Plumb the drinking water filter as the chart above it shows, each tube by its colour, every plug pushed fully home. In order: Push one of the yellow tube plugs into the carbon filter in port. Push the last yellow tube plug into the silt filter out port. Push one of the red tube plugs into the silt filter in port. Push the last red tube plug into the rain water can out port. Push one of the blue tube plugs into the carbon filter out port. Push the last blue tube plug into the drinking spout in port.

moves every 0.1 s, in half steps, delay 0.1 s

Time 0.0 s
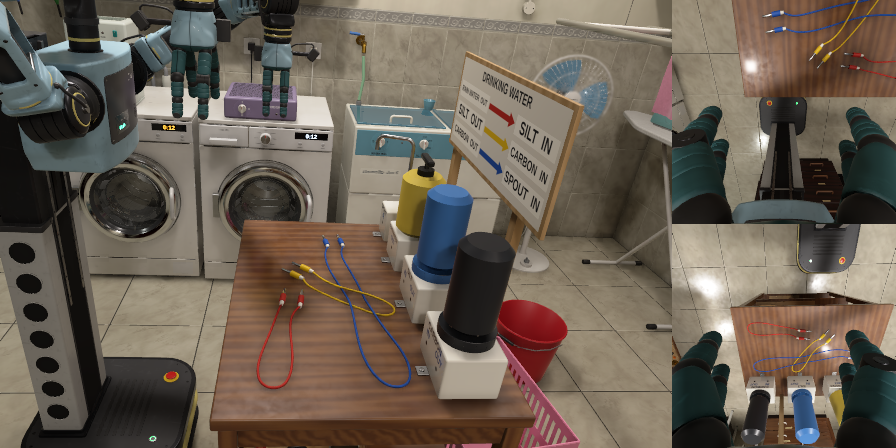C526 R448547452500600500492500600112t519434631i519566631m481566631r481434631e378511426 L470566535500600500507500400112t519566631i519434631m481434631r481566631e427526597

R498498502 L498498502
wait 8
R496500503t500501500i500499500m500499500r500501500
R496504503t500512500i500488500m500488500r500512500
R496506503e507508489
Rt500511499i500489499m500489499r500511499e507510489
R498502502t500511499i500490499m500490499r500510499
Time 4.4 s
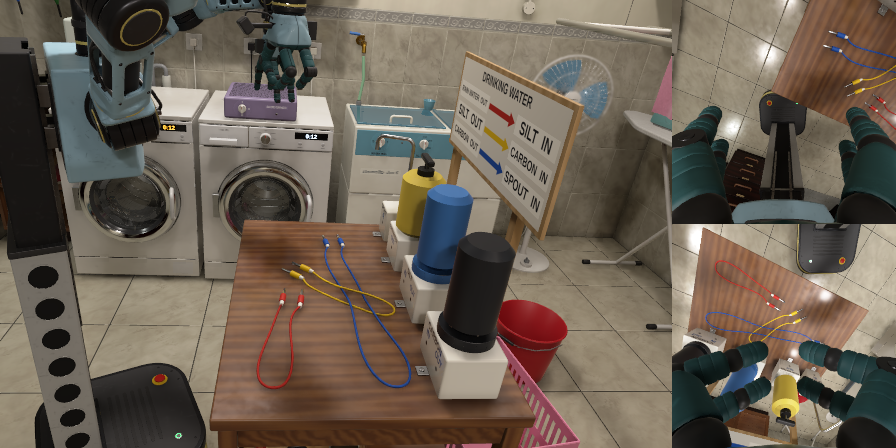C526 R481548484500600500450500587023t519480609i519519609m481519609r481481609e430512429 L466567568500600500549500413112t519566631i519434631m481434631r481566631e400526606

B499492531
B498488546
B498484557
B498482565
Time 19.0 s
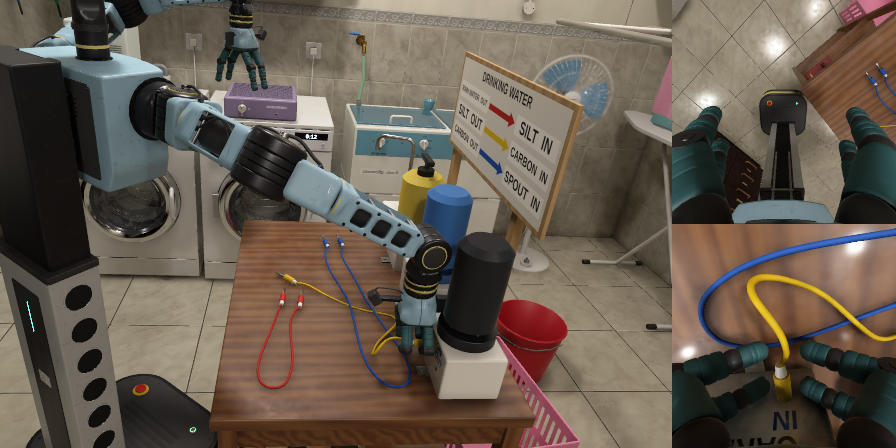C526 R548654437501600500500500600023t519480609i519520609m481522609r481480609e479564428 L441567591500600500582500442112t519566631i519434631m481434631r481566631e366526597

R424452497500494500500m500498499e428480447
R391448505500484500500
R371456531500454500500
R368470559500424502500m500499500
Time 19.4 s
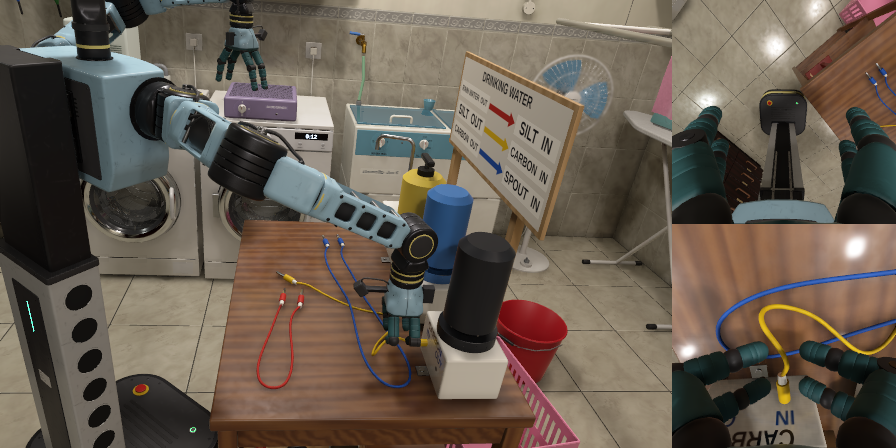C526 R539648437502600500497500600023t519480609i519520609m481520609r481480609e470560421 L442567591500600500582500442112t519566631i519434631m481434631r481566631e366526597

R381482582500398502500e439472474
R396490594500384504500e461484485
R409494600502378504500e481490494
R419496599502376504500e498494500
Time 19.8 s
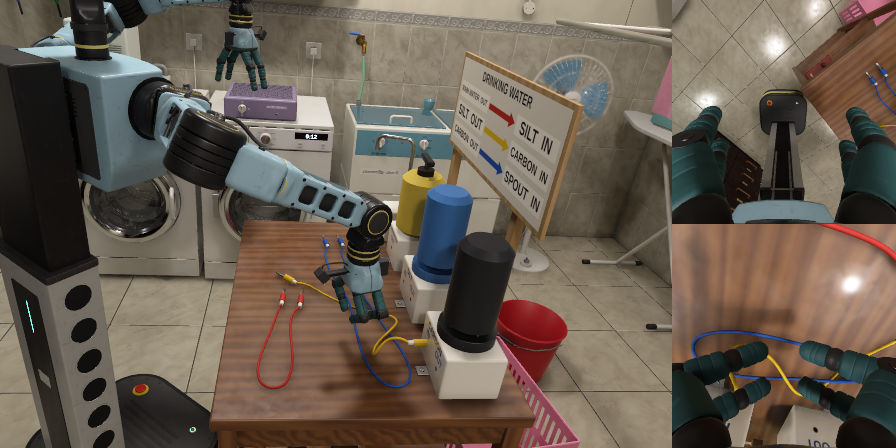C526 R520645448502600500453501588023t519480609i519520609m481520609r481480609e458555416 L441567591500600500582500442112t519566631i519434631m481434631r481566631e366526597

R424498598502376502500e509492505
R428498598500374502500e523494511
R432500597500374502500e529496512
R434502597500376502500e537502515
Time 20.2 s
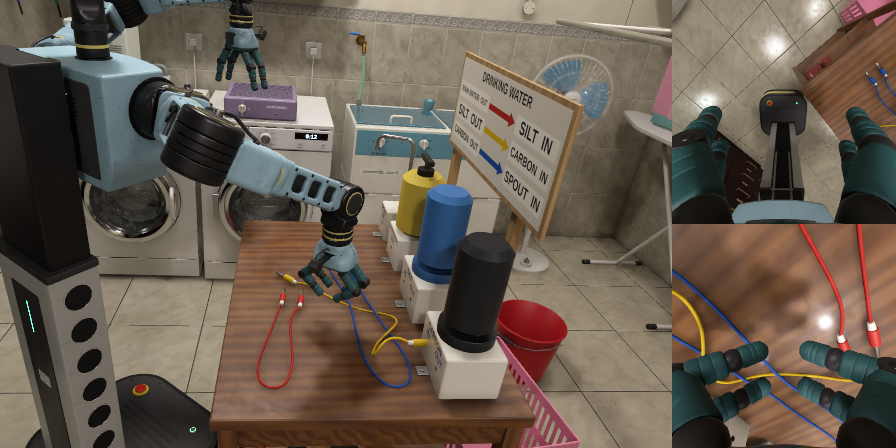C526 R508644463501600500408501540023t519480609i519520609m481520609r481480609e458554416 L441567591500600500582500442112t519566631i519434631m481434631r481566631e366526597

R436506595500376502500
R438512593502378500500
R441520592502380500500
R443528588502388500500
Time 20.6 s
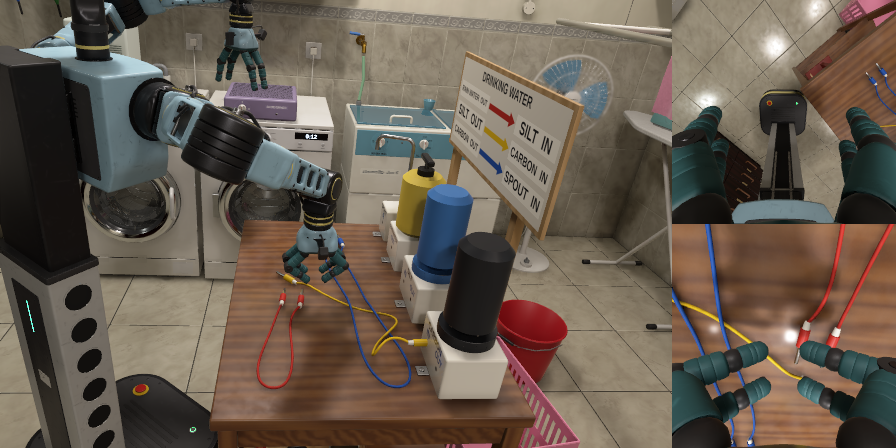C526 R499645478500600499404500474023t519480609i519520609m481520609r481480609e465554420 L441567591500600500582500442112t519566631i519434631m481434631r481566631e366526597

R451536575500408500500
R461540556500432500500
R474530535502460500500
R484518518502480500500
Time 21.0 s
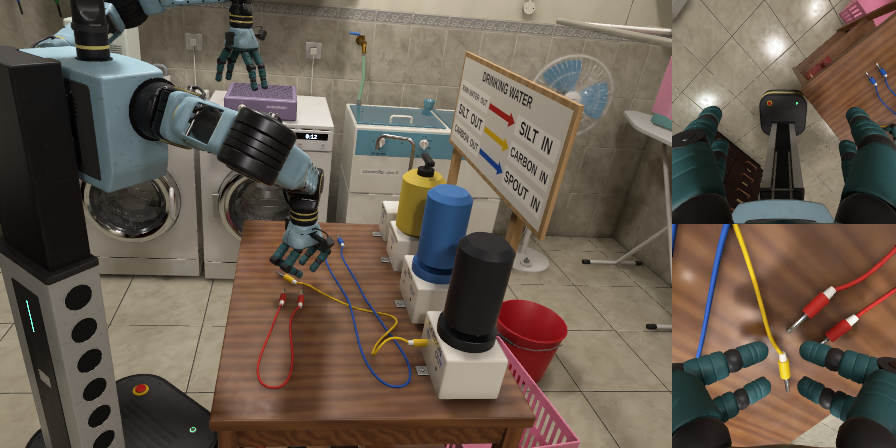C526 R491651490500600499431500428023t519480609i519520609m481520609r481480609e476557426 L441567591500600500582500442112t519566631i519434631m481434631r481566631e366526597

hold
hold
hold
R498498500
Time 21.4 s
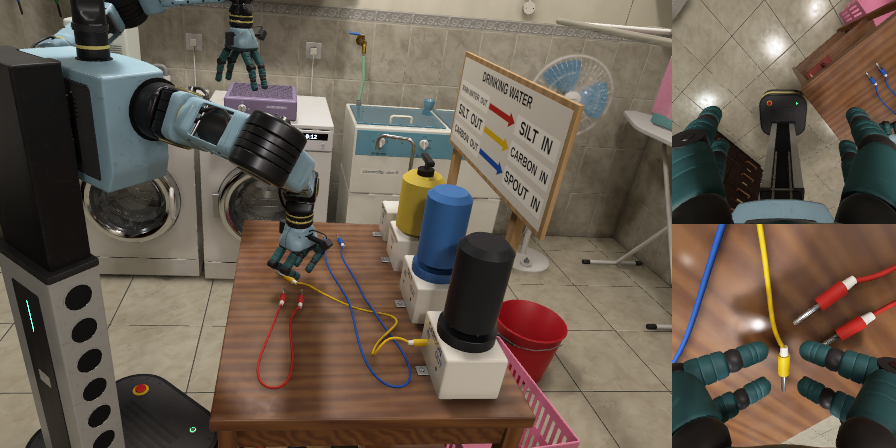C526 R490653493500600500438500422023t519480609i519520609m481520609r481480609e479558428 L441567591500600500582500442112t519566631i519434631m481434631r481566631e366526597

R498500500500498500500
R500506502500492500500
R500516504500482500500
R499528506500478500500
R499538506500478500500
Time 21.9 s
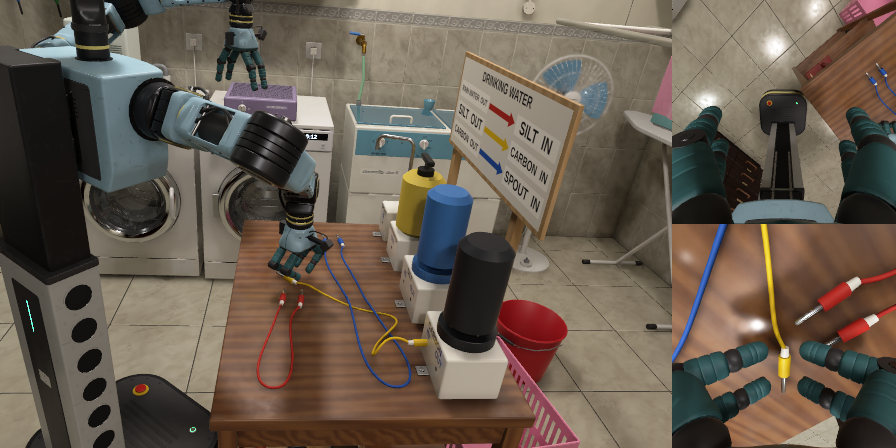C526 R490654493500600500440500420023t519480609i519520609m481520609r481480609e479558429 L441567591500600500582500442112t519566631i519434631m481434631r481566631e366526597

R497544506500484500500
R496542503
R496530502
hold
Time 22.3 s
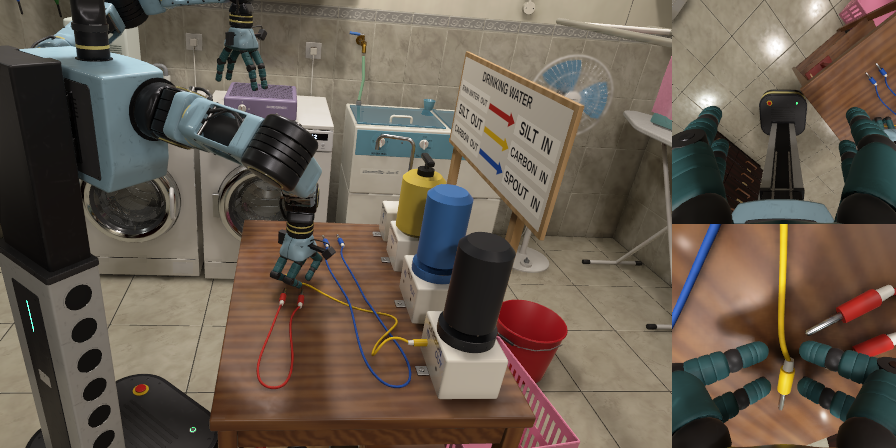C526 R490661494499600500449500414023t519480609i519520609m481520609r481480609e483560433 L442567591500600500582500442112t519566631i519434631m481434631r481566631e366526597

hold
Rt500504500i500496500m500495500r500505500
Rt500504501
Rt500504501i500496501
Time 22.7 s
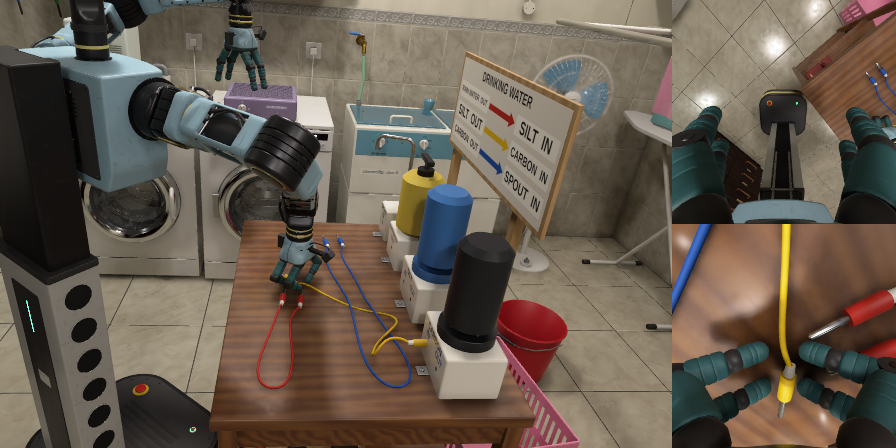C526 R490662494500600500449500414021t519481608i519519608m481518608r481482608e484561433 L441567591500600500582500442112t519566631i519434631m481434631r481566631e366526597

R498504498t500504501i500496501m500496501r500504501
Rt500504501i500496501m500496501r500504501
R498504498500500500500t500504501i500496501m500501501r500500501
Rt500504501i500496501
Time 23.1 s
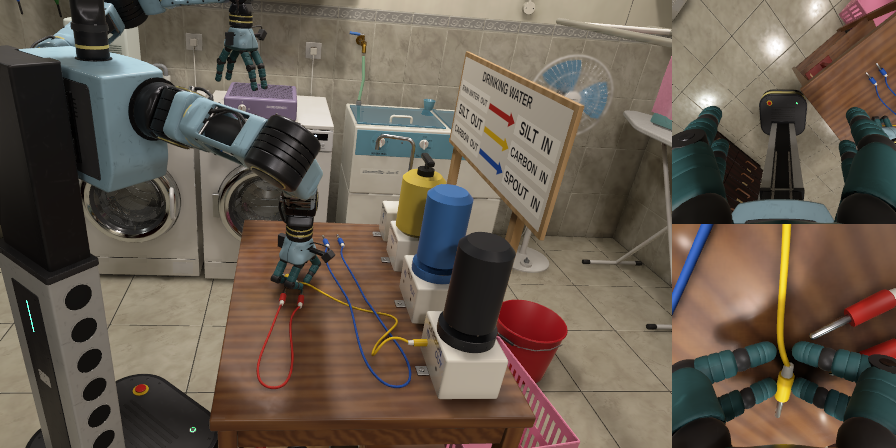C526 R490662494500600500449500414010t519487609i519513608m481514609r481486609e484561433 L441567591500600500582500442112t519566631i519434631m481434631r481566631e366526597

Rt500505500i500495500
Rt500505501i500496501
Rt500505501i500495501
Rt500502498i500496498m500496498r500504498
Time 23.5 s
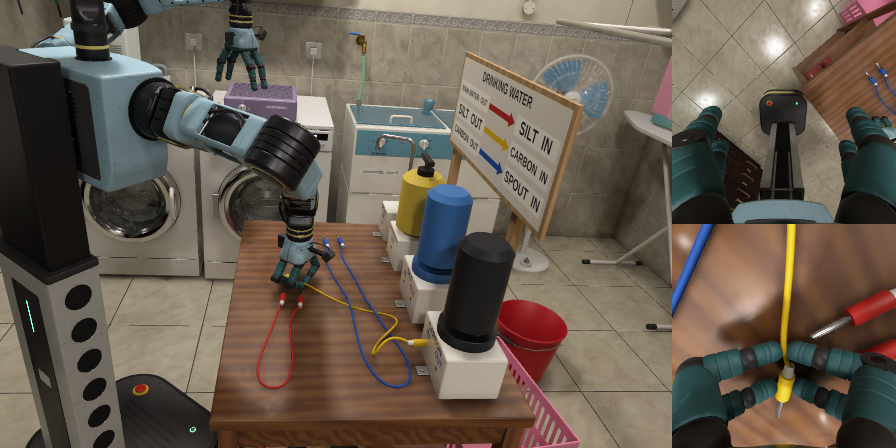C526 R490662494500600500449500414002t518492609i519510609m481515609r481486609e484561433 L441567591500600500582500442112t519566631i519434631m481434631r481566631e366526597

R497506496t500507493i500488490m500487491r500513491
Rt500512489i500481483m500481484r500519484
Rt500513488i500481482m500481483r500519483
Rt500513489i500481483m500482484r500518484
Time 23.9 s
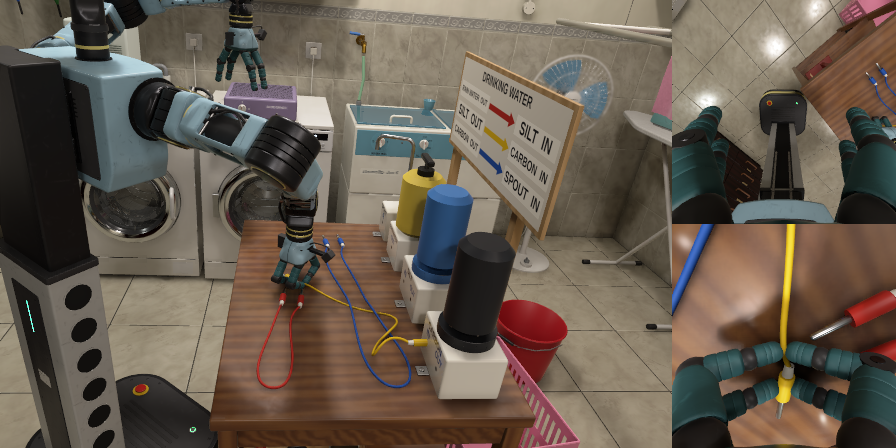C526 R490662494500600500449500414000t519492608i519509608m481512607r481489607e484561434 L441567591500600500582500442112t519566631i519434631m481434631r481566631e366526597

hold
Rm500482485
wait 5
R496500498
R498482496500504500500
R501460492500512500500e478492479
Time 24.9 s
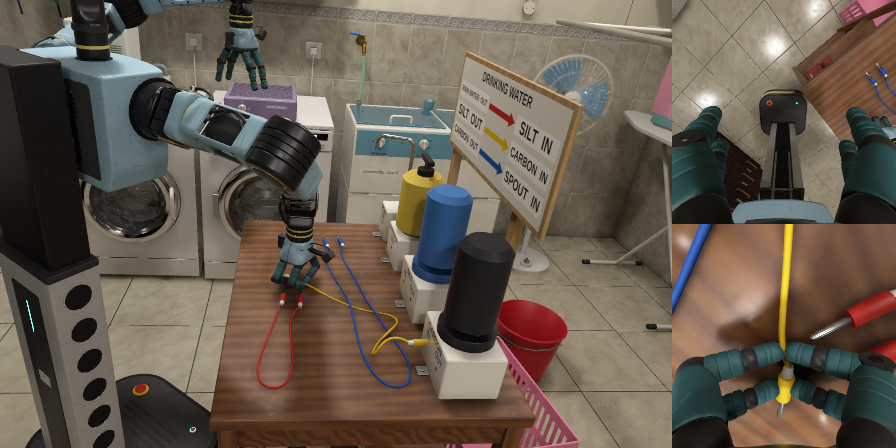C526 R490662494500600500449500414000t519492608i519508608m481512607r481489607e484561433 L441567591500600500582500442112t519566631i519434631m481434631r481566631e366526597

R512434485500534500500e462486465
R521422478500558500500
R528426469500582500500
R537436462500596500500
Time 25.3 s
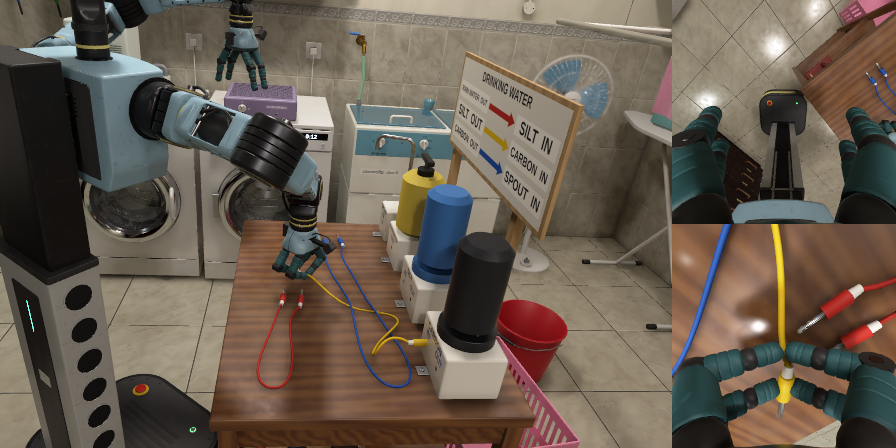C526 R492653492500600500433500425000t519492608i519508608m481512607r481489607e479559429 L441567591500600500582500442112t519566631i519434631m481434631r481566631e366526597

R541452461500606500500e457492469
R545466459500610500500e465498476
R545478459500610500500e472502481
R547486457500610500500e480500485
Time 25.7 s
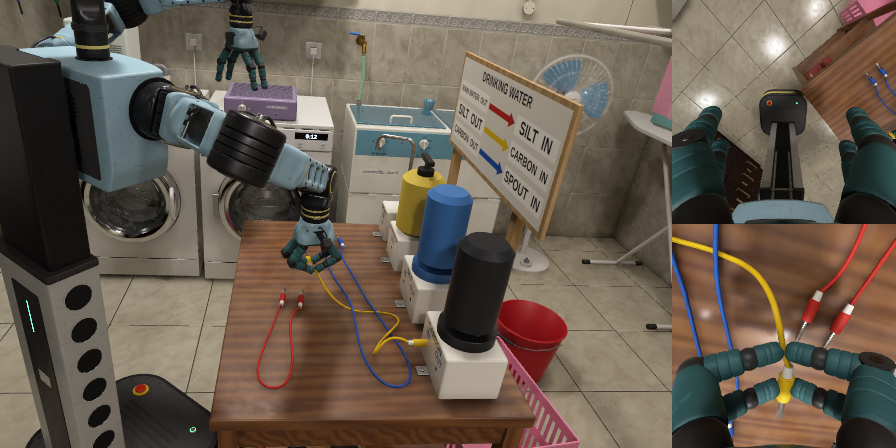C526 R499646486500600500404500473000t519493608i519508608m481512607r481489607e472556423 L441567591500600500582500442112t519566631i519434631m481434631r481566631e366526597

R549494458500610500500e487502490
R551500458500610500500e493506495
R553506458500610500500e500508500
R559510459500610498500e502510500
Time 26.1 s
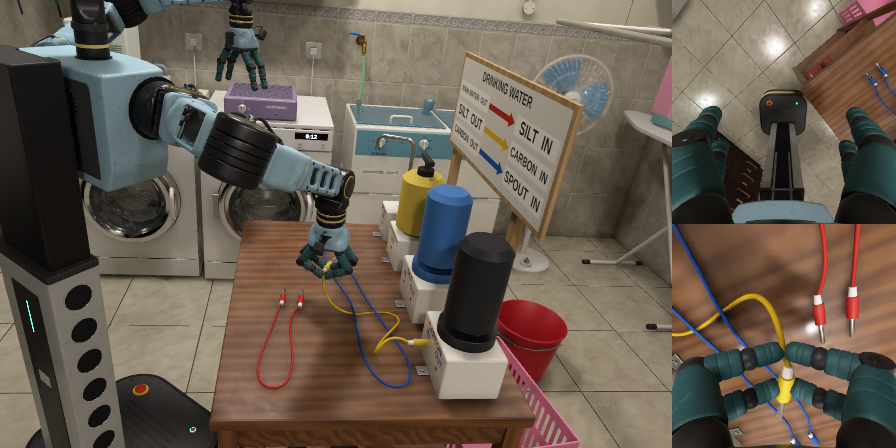C526 R507645479500600501405500532000t519493608i519508608m481512607r481489607e469557421 L441567591500600500582500442112t519566631i519434631m481434631r481566631e366526597

R565516462500612498500e511512505
R571524462500610498500
R581532465500602498500
R586538470500592498500
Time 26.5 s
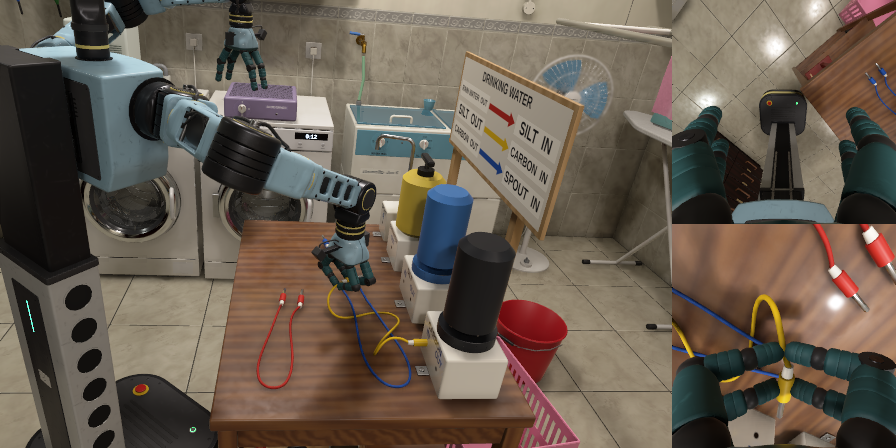C526 R518648473500600501440500580000t519493608i519508608m481512607r481489607e470559422 L441567591500600500582500442112t519566631i519434631m481434631r481566631e366526597

R583536480500568498500
R570530488498544498500
R547518496
hold
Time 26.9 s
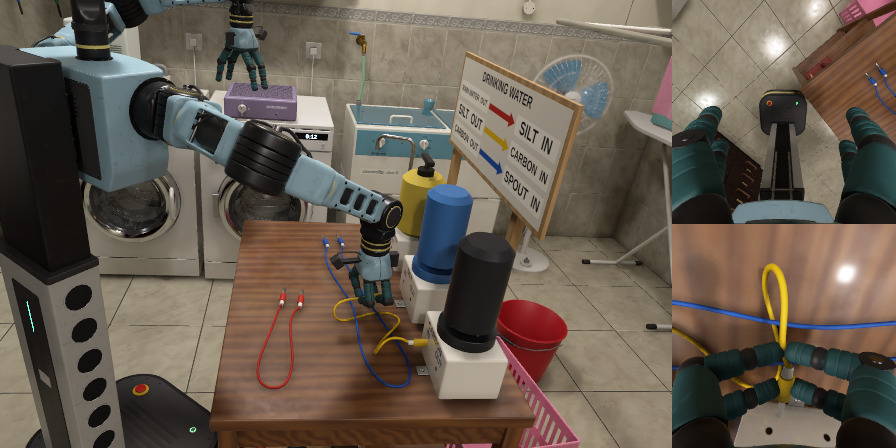C526 R530654470500600501472500596000t519493608i519508608m481512607r481489607e477561427 L442567591500600500582500442112t519566631i519434631m481434631r481566631e366526597

hold
hold
hold
hold
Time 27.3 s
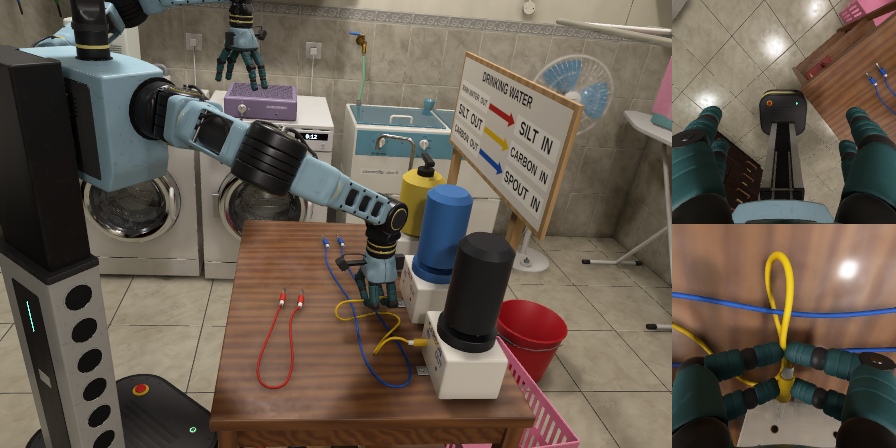C526 R532654470501600500474500597000t519493608i519508608m481512607r481489607e479562429 L441567591500600500582500442112t519566631i519434631m481434631r481566631e366526597

hold
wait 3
R490496497502504500500
R488496497502506500500
R502496498
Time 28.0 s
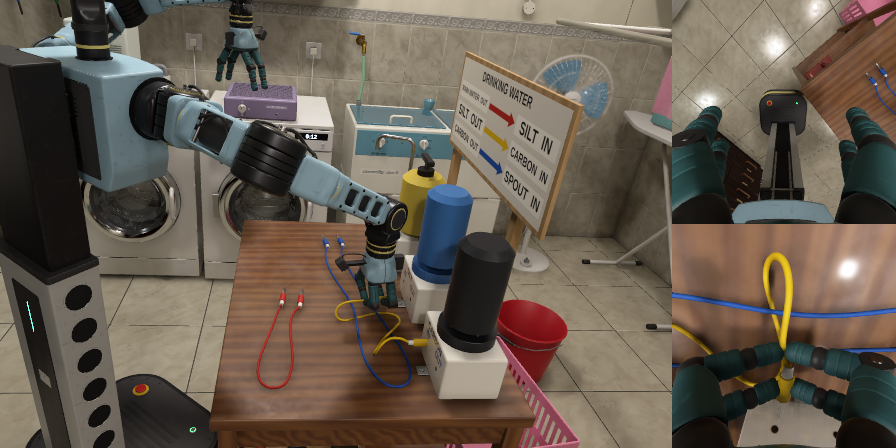C526 R532654470501600500475500597000t519493608i519508608m481512607r481489607e479561428 L441567591500600500582500442112t519566631i519434631m481434631r481566631e366526597

R522496503
R534496504
R534498504500502500500
R530498504
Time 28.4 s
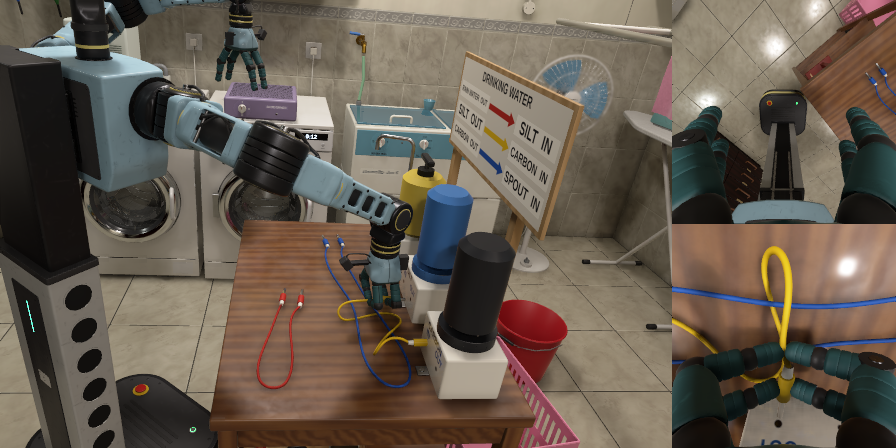C526 R535654470501600501477499597000t519493608i519508608m481512607r481489607e480562429 L441567591500600500582500442112t519566631i519434631m481434631r481566631e366526597

R524498503500506498500
R520496502500508498500
R518498502500512498500
R518498504500514500500
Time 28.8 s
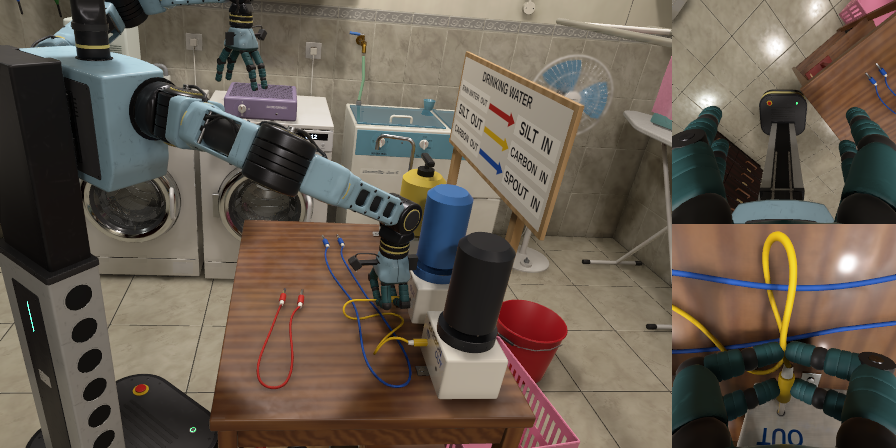C526 R539654470501600501480499598000t519493608i519508608m481512607r481489607e482563432 L441567591500600500582500442112t519566631i519434631m481434631r481566631e366526597

R518498502500514500500r500517485
R524498503
R526498501
R532498502
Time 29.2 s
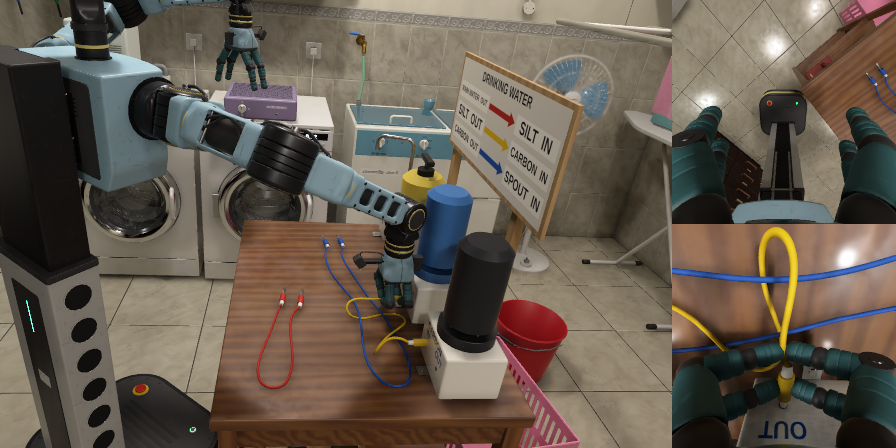C526 R542654471501600501486500599000t519493608i519508608m481512607r481490607e484563434 L441567591500600500582500442112t519566631i519434631m481434631r481566631e366526597

R534500502
R530500502
hold
hold
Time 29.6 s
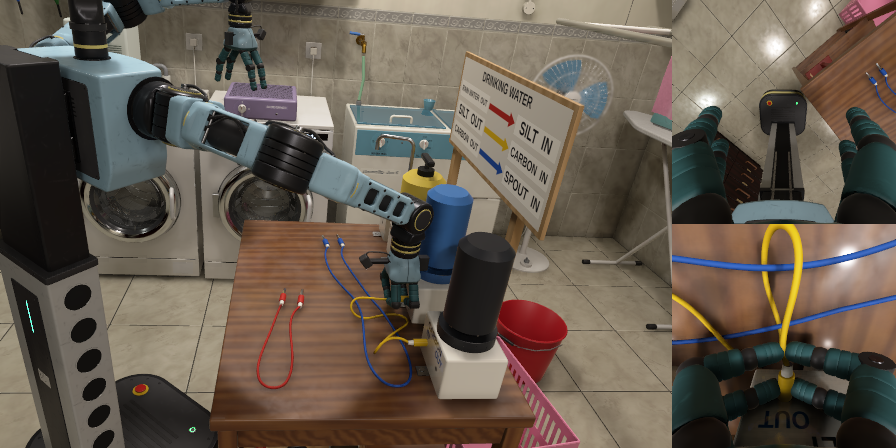C526 R545654471501600501486500599000t519493608i519508608m481513608r481490607e486564436 L441567591500600500582500442112t519566631i519434631m481434631r481566631e366526597

R514500500500502500500m500481484
hold
hold
R510498501
R506498501t500512490i500482483
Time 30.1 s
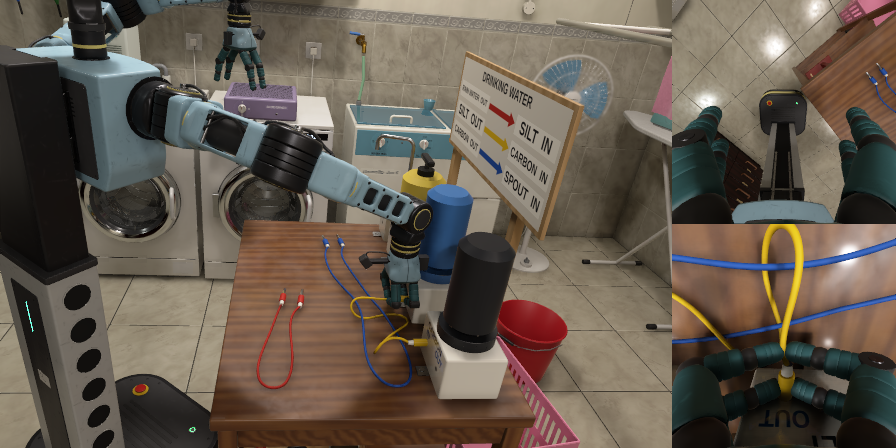C526 R545654471502600500486500599000t519493608i519508608m481513608r481490607e486564436 L440566591500600500582500442112t519566631i519434631m481434631r481566631e366526597

R502498500t500507493i500488488m500486489r500511490
R500498500t500497499i500500497m500497497r500500498
Rt500489502i500510501m500506501r500492502
Rt500488502i500512501m500507501r500491502
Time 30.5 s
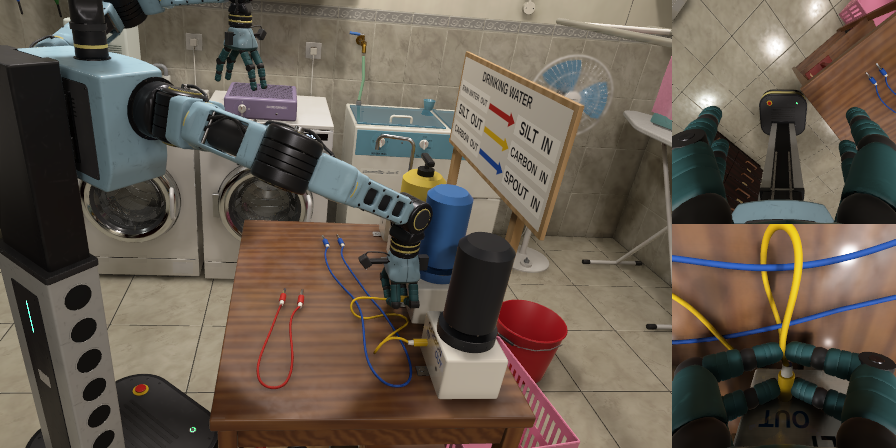C526 R545654471502600500486500599001t519491607i519508608m481513608r481489607e486564436 L441567591500600500582500442112t519566631i519434631m481434631r481566631e367526597

Rt500489502i500511502m500507502r500491502
Rt500496501i500505501m500504501r500493502
Rt500501500m500501500r500494501
Rt500502500
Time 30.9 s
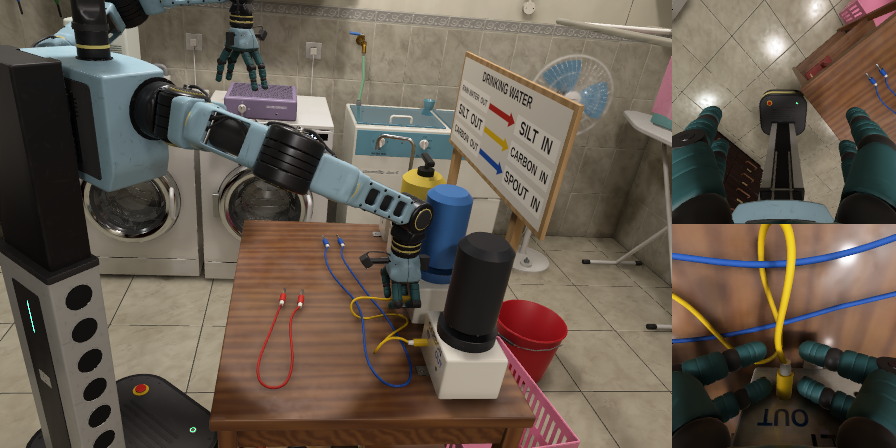C526 R545654471502600500487500599025t519479609i519520609m481520609r481480609e486564436 L442567591500600500582500442112t519566631i519434631m481434631r481566631e366526597

R494496499
R482482498r500499500
R462466495r500501500e474494469
R426454493500494500500r500503500e446488445
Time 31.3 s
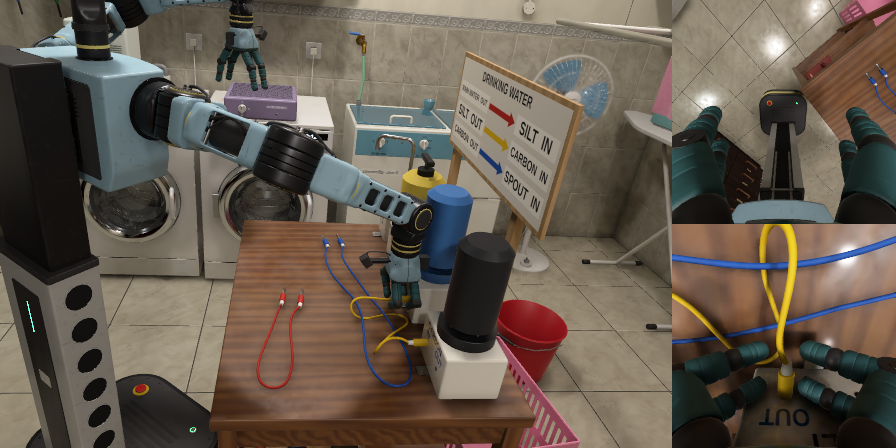C526 R545653471501600500487500599023t519481609i519520609m481520609r481477610e485563435 L442567591500600500582500442112t519566631i519434631m481434631r481566631e366526597

R390450491500486500500r500504500e424484430
R362458491500458500500e410478427
R348472492500428502500e411472437
R351486496500402504500e419470450
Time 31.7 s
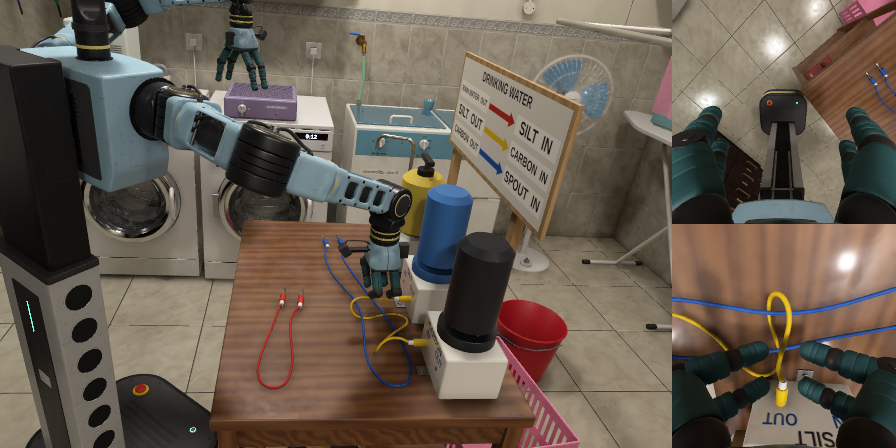C526 R531647470502600500479500598023t519481609i519520609m481520609r481480609e475561425 L441567591500600500582500442112t519566631i519434631m481434631r481566631e366526597

R363494498498388504500e428472461
R381500500500380504500e445476475
R395506499500378504500e456476483
R407516501500380504500e471476490
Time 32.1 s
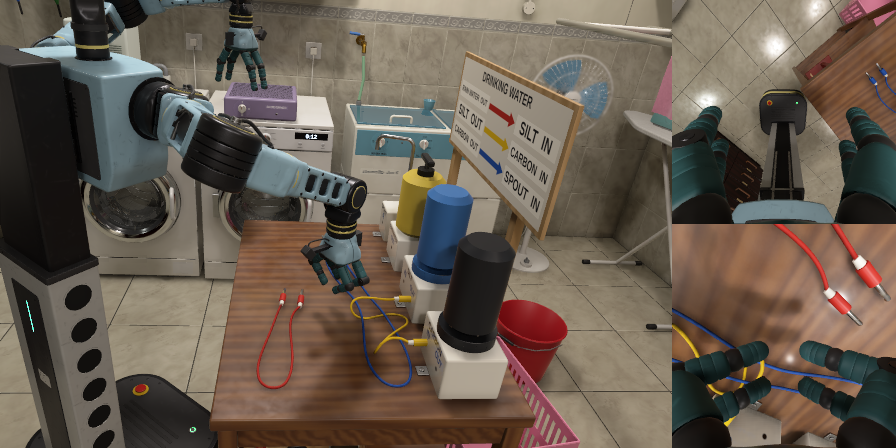C526 R510645470501600500431501572023t519481609i519520609m481520609r481481609e463557418 L441567591500600500582500442112t519566631i519434631m481434631r481566631e366526597

R419526500500388502500e482480496
R434538500500410502500e498488502
R450542500500434500500
R468534500500460500500
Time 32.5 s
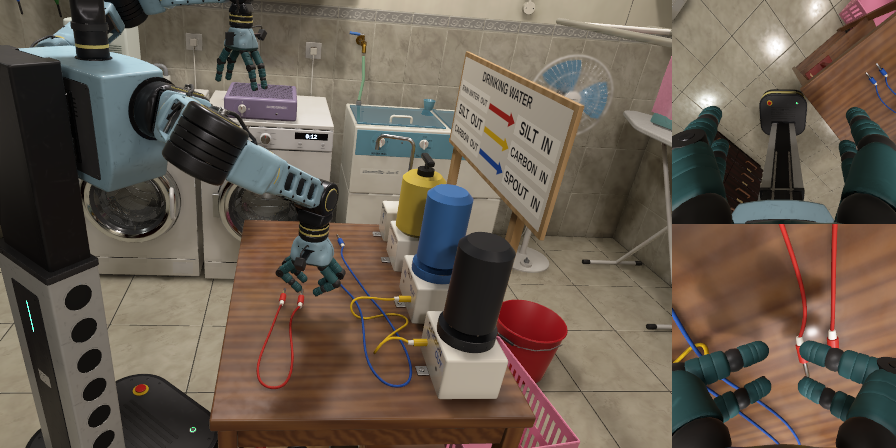C526 R497649470500600500402500520023t519481609i519520609m481520609r481481609e459553417 L441567591500600500582500442112t519566631i519434631m481434631r481566631e366526597

hold
hold
hold
hold
